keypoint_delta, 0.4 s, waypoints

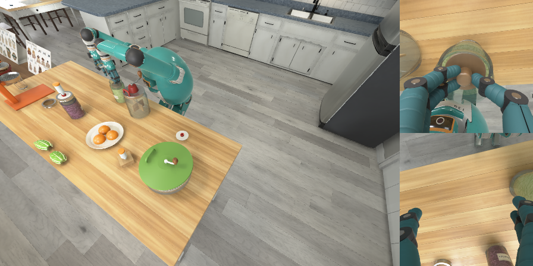R -690 681 1142, -1 100 0, 75 0 -66, 126, tips 0 -75 146, 12 74 147, -12 74 147. L -559 689 1019, 3 100 -6, -75 6 66, 13, tips 0 15 145, 12 -16 146, -12 -16 146. Base. Camera 854, 4 77 64, 100 -5 0

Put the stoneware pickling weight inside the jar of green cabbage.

L500486500496501503504500496t500502500i500497500m500497500 B500500500
